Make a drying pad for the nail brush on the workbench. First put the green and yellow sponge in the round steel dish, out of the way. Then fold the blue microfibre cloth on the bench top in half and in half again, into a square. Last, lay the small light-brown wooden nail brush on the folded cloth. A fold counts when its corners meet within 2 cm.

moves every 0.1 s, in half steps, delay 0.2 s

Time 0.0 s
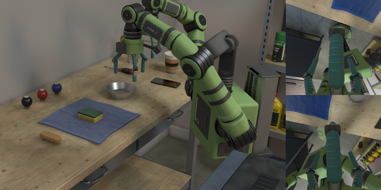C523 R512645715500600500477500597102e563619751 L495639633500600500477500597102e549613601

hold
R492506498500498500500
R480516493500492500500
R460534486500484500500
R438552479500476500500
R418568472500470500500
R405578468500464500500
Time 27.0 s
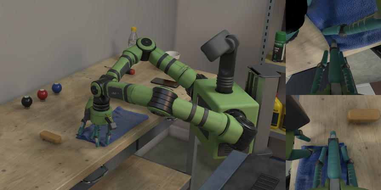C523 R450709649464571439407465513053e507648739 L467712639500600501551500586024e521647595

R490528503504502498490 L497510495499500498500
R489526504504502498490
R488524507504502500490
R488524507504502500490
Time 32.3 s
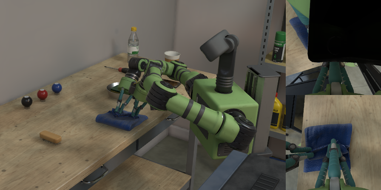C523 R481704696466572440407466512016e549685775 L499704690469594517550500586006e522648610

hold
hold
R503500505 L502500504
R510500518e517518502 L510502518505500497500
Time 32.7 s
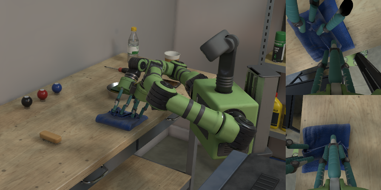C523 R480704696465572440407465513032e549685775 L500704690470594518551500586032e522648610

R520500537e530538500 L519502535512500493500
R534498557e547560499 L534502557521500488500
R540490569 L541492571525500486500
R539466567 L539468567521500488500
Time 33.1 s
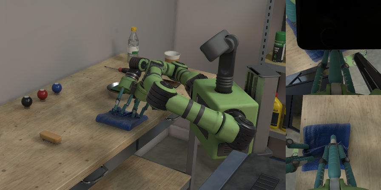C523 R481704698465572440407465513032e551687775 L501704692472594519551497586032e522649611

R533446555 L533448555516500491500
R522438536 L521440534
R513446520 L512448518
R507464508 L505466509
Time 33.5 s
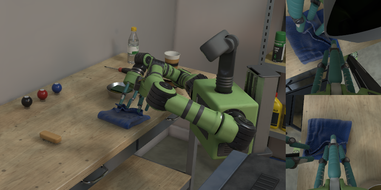C523 R487701708464572440407465513032e557696775 L507701702478593530550485585032e522650615

hold
hold
hold
hold
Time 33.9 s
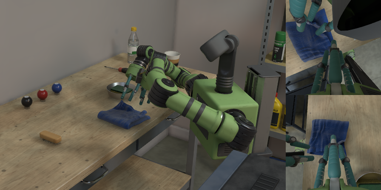C523 R489694711465572440407465513032e556695775 L509694704479593531550483585032e523648617

hold
hold
R495500503507500496540 L501502497501494497510
R490502508515500490540 L502502495499488494500
R483502511525500484540 L501504490499480489500
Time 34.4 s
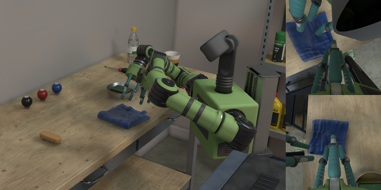C523 R489694711465572440407465513032e556695775 L509694704479592531550483585032e523648617

R480504513534500479535 L500504488499474487500
R479504516540500478500 L501504486498468485500
R479504516542500477500 L503504485498466485500
R479504516542502477500 L503504485498466485500
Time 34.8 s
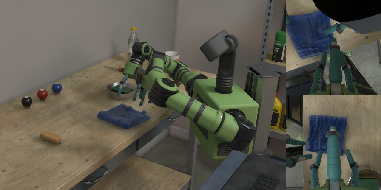C523 R486694712471582450405472508082e551687775 L509695703480594529540480590042e523648617

R477504517541500475500 L503504485500466484500e502492499
R477504517541500475500 L501504486500466484500
R477502517540500478500 L501504486500466484500
R481502515535500481500 L502504487499470487500
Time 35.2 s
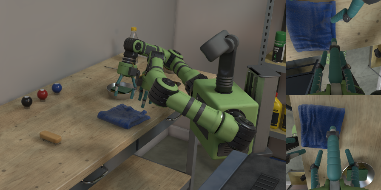C523 R483695715483594470402483503082e543671774 L510695701484595525521478595042e523648617

R486500512528500485500 L502504492499478489500
R491500509519500489500 L502502495499486494500
hold
hold
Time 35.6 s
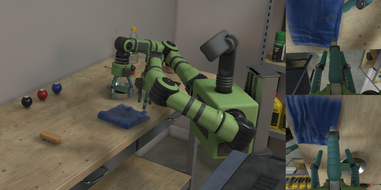C523 R480695717492599486400492501082e535659769 L510696699486596523506477597042e524647616

hold
hold
L500514500
L500530500
L500546500
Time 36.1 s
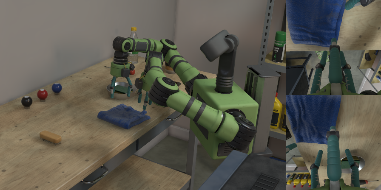C523 R480695718495599491400495501082e533657767 L510696699487597522502478597042e524647617

L500554500
L500552500
L500542500
L500528500
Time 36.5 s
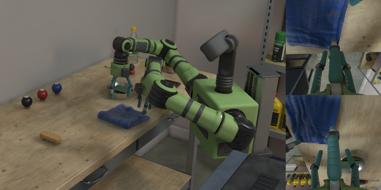C523 R480695718495599491400495501082e533657767 L510703699487597522502478597042e522650616

hold
L500506500
hold
hold
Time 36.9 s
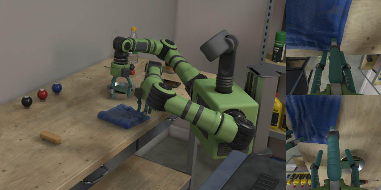C523 R480695718495599491400495501082e533657767 L510707699487597522502478597042e521652616

hold
L502502499500500500490
L504504498500500500490
L504504498500500500490
L504504498500500500490
L505500497500500500490
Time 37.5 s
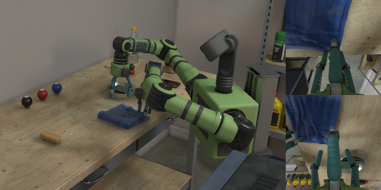C523 R480695718495599491400495501082e533657767 L510707699487597522502478597033e521652616

L506496494500500500490
L508494493500500500490
L510492492500500500493
L511496494500500500494
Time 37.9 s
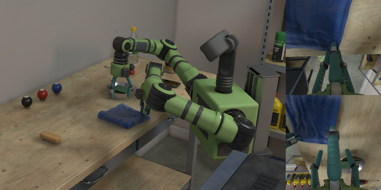C523 R480695718495599491400495501082e533657767 L511708698487597522502478597014e521652616

L509498495
hold
hold
L502498499
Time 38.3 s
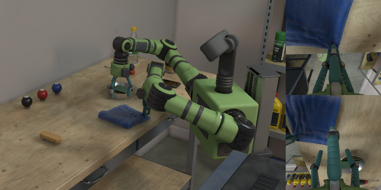C523 R480695718495599491400495501082e533657767 L512707697487597522502478597007e521651614

hold
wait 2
L498500496
L495500496
L493502495
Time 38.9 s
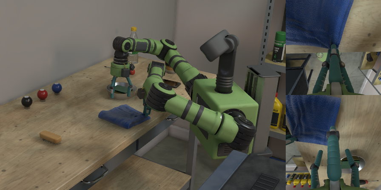C523 R480695718495599491400495501082e533657767 L512707697487597522502478597007e521651614

L493502495
hold
hold
L499500498
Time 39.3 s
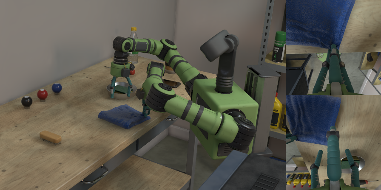C523 R480695718495599491400495501082e533657767 L512707696487597522502478597007e521651614

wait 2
R508496510 L504500500500500500527
R516490521 L507500501
R526482534 L509500500
R533478543 L512496500
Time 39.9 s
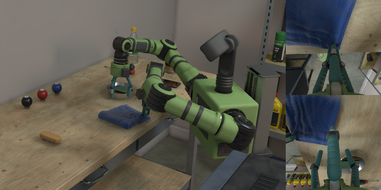C523 R480695718495599491400495501082e534657767 L511707696487597522502478597009e521652613

R537474550 L511480499
R541474553 L507460496
R541474553 L500436491e511466491
R540474551 L489420483
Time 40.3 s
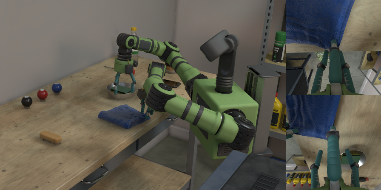C523 R484692724494599491400495501082e538661770 L513706696487597522502478597034e521651613

R533478543 L464428472503500505500
R527482536e520514507 L436446458503500510500
R517488523e515506506 L407468447506500515500
Re511498503 L386484438505498518500
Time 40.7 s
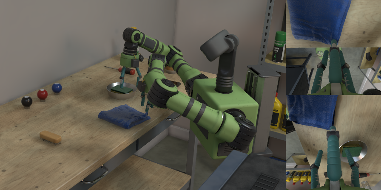C523 R490688732494599491400494501082e542666773 L512696694486596523502478597034e523646611

L374494433506498519500
R501500502 L367498429506498519500
R501500502 L366500428506500519500e491518443
L366502428504498520500
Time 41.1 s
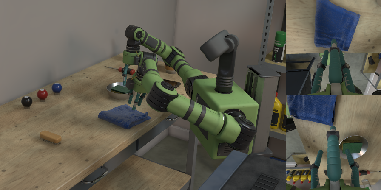C523 R492686734494599491400495501082e544667774 L499692686480595525504475597034e521646602

L366500428504498520500
L365500429505498522500
L365500429507498521500
L365500429507500521500
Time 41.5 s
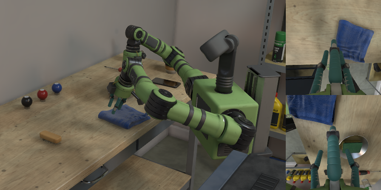C523 R493686735495599491400495501082e544667774 L478692675470591528506473596034e520650594

L365500426506498519500
L366500428504498520500e493528495
L366500428506498519500e493526504
L365500429505498522500
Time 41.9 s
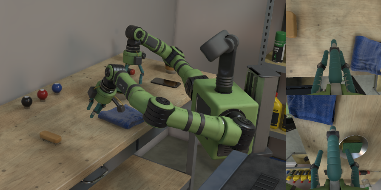C523 R493686735495599491400495501082e544667774 L457692664460586531509470595034e519655590

L368498431507498521500
L376498436506498519500
L392498445505498518500
L417498457503500514500
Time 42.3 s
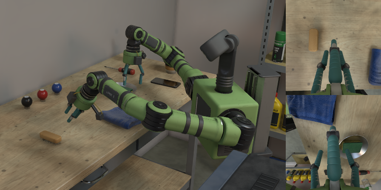C523 R493686735495599491400495501082e544667774 L436692653451581533511468594034e517660592

L445500471501500511500
hold
hold
L496500500
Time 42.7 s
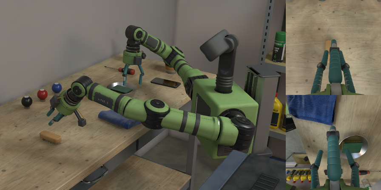C523 R492686735495599491400495501082e544667774 L419691644444575535514467593034e517662604

hold
hold
hold
hold
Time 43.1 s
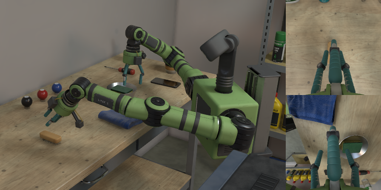C523 R493686735495599491400495501082e544667774 L418692643443574535514467593034e517662608

L497512499501500502540
L496528497502500504540
L495548496505500504540
L495562496506500506533
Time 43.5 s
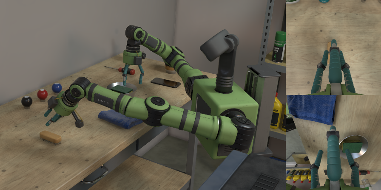C523 R493686735495599491400495501082e544667774 L418692643443574535514467593034e517663608

L495564496
L497558499503500505500
L499548498
L500538500
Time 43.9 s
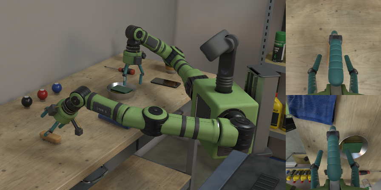C523 R493686735495599491400495501082e544667774 L417698643441572536515465593082e516668598

L499526498
L500514500
hold
hold
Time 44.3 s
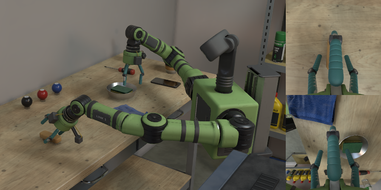C523 R493686735495599491400495501082e544667774 L416706642440571537515465592082e515673595

hold
hold
L500500500500502500460
L500500500500502500460
L500500500500500500460
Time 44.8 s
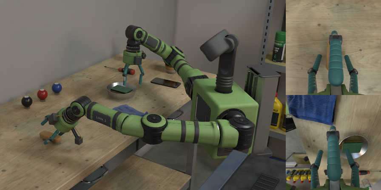C523 R493686735495599491400495501082e544667774 L416707642440571537515465592082e515673595

L500500500502500499464
hold
hold
L500500500500500500500
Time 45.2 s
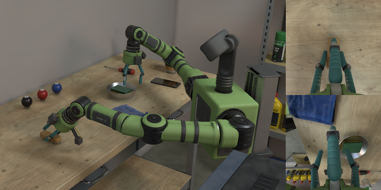C523 R493686735495599491400495501082e544667774 L416707642440571537516465592042e515673595

hold
L500490500
L502474499
L506448499e503466494
L511424499
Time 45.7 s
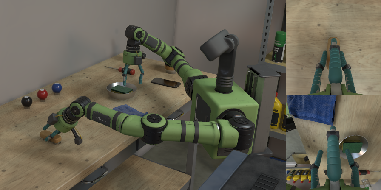C523 R493686735495599491400495501082e544667774 L416707642440571537516465592042e515673595

L523410505
L542412522500502500500
L565432544500504500500
L589460565500506500500
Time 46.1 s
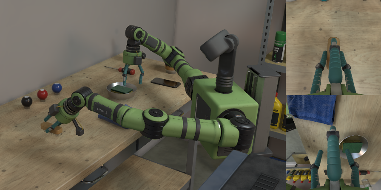C523 R493686735495599491400495501082e544667774 L418696643440571538516465592042e516667594

L604482580500508500500e512468452
L613496588500508500500e512470464
L615502592500508500500e510468481
L616506594501508497500e508472493
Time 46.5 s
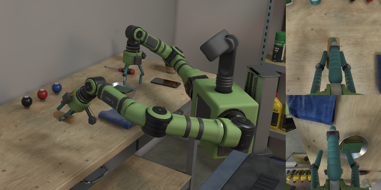C523 R493686735495599491400495501082e544667774 L429689651441571539518465592042e517662587

L616506594501508497500
L616506594499508498500
L616506594500508500500
L616506594500508500500e503474535
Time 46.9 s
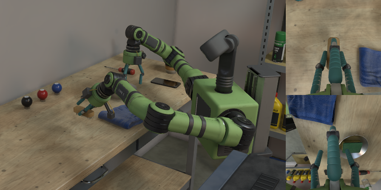C523 R493686735495599491400495501082e544667774 L449689667443571541522465591042e519657584

L616504594500508500500e503474542
L616504594500508500500e504472553
L612504591500508500500e504476557
L607504587500508500500e506478561
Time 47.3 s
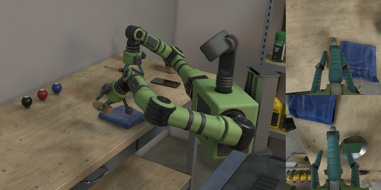C523 R493686735495599491400495501082e544667774 L467690681444571543526465590042e519653589

L594504576e506482556
L574504560501506497500e506486547
L549502539e504492532
L528502521
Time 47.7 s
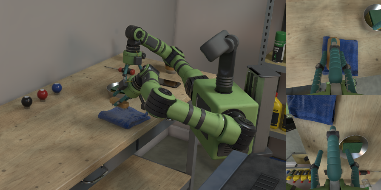C523 R493686735495599491400495501082e544667774 L483691695446571545529465589042e520649598

L512500509500502500500
hold
hold
hold
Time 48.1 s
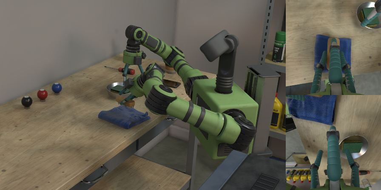C523 R493686735495599491400495501082e544667774 L488691698447571546530465589042e521648602

L500516500
L500532500
L500548500
L500554500
L502550499
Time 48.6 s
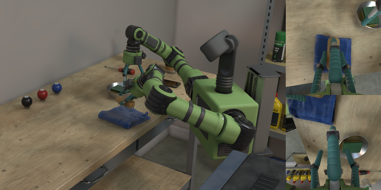C523 R493686735495599491400495501082e544667774 L488692698447571546530465589042e520649602

L502540499
L500526500
hold
L500506500
